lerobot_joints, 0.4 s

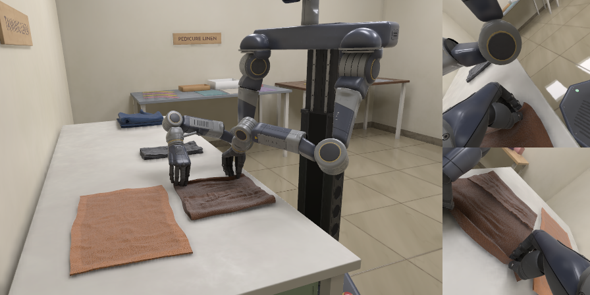R joints 33 15 -8 91 40 -100 -83, 431 -262 817, 5 -2 -100, 43 90 0, 0, tips 16 36 125, 21 50 126, 4 49 125, -13 47 122, -27 49 110. L joints -1 36 -76 88 58 -67 -40, 241 -164 817, 0 0 -100, 43 90 0, 0, tips 14 -40 125, 21 -55 127, 1 -53 127, -13 -48 122, -27 -48 109. Torso joints 600. Base. Camera 1175 675 1301, -68 -67 -28, -70 72 -3
{"right_j1.pos": 33.5, "right_j2.pos": 15.1, "right_j3.pos": -7.6, "right_j4.pos": 90.6, "right_j5.pos": 39.8, "right_j6.pos": -100.0, "right_j7.pos": -82.6, "right_grip.pos": 0, "right_thumb_x.pos": 15.7, "right_thumb_y.pos": 36.3, "right_thumb_z.pos": 124.6, "right_index_x.pos": 20.9, "right_index_y.pos": 50.2, "right_index_z.pos": 125.6, "right_middle_x.pos": 4.0, "right_middle_y.pos": 49.2, "right_middle_z.pos": 125.4, "right_ring_x.pos": -12.6, "right_ring_y.pos": 47.1, "right_ring_z.pos": 121.8, "right_little_x.pos": -27.2, "right_little_y.pos": 49.5, "right_little_z.pos": 109.6, "left_j1.pos": -1.1, "left_j2.pos": 36.3, "left_j3.pos": -76.2, "left_j4.pos": 87.7, "left_j5.pos": 58.2, "left_j6.pos": -66.6, "left_j7.pos": -40.4, "left_grip.pos": 0, "left_thumb_x.pos": 14.3, "left_thumb_y.pos": -40.1, "left_thumb_z.pos": 124.9, "left_index_x.pos": 20.9, "left_index_y.pos": -55.3, "left_index_z.pos": 126.7, "left_middle_x.pos": 0.5, "left_middle_y.pos": -53.2, "left_middle_z.pos": 126.7, "left_ring_x.pos": -12.9, "left_ring_y.pos": -47.8, "left_ring_z.pos": 122.0, "left_little_x.pos": -27.2, "left_little_y.pos": -48.5, "left_little_z.pos": 109.2, "t1.pos": 599.5, "forward.pos": 0.0, "left.pos": 0.0, "turn_left.pos": 0.0}

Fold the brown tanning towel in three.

{"right_j1.pos": 33.3, "right_j2.pos": 15.4, "right_j3.pos": -7.6, "right_j4.pos": 91.5, "right_j5.pos": 39.9, "right_j6.pos": -100.8, "right_j7.pos": -81.9, "right_grip.pos": 0, "right_thumb_x.pos": 21.4, "right_thumb_y.pos": 79.8, "right_thumb_z.pos": 99.3, "right_index_x.pos": 18.4, "right_index_y.pos": 24.9, "right_index_z.pos": 112.5, "right_middle_x.pos": 5.2, "right_middle_y.pos": 36.6, "right_middle_z.pos": 118.4, "right_ring_x.pos": -12.6, "right_ring_y.pos": 47.0, "right_ring_z.pos": 121.8, "right_little_x.pos": -27.1, "right_little_y.pos": 49.4, "right_little_z.pos": 109.6, "left_j1.pos": -0.9, "left_j2.pos": 36.5, "left_j3.pos": -76.0, "left_j4.pos": 88.7, "left_j5.pos": 58.3, "left_j6.pos": -67.5, "left_j7.pos": -39.7, "left_grip.pos": 0, "left_thumb_x.pos": 21.5, "left_thumb_y.pos": -84.1, "left_thumb_z.pos": 98.7, "left_index_x.pos": 19.2, "left_index_y.pos": -28.9, "left_index_z.pos": 113.3, "left_middle_x.pos": 5.5, "left_middle_y.pos": -37.7, "left_middle_z.pos": 118.9, "left_ring_x.pos": -12.7, "left_ring_y.pos": -47.0, "left_ring_z.pos": 121.7, "left_little_x.pos": -27.1, "left_little_y.pos": -48.4, "left_little_z.pos": 109.2, "t1.pos": 599.3, "forward.pos": 0.0, "left.pos": -0.1, "turn_left.pos": 0.0}
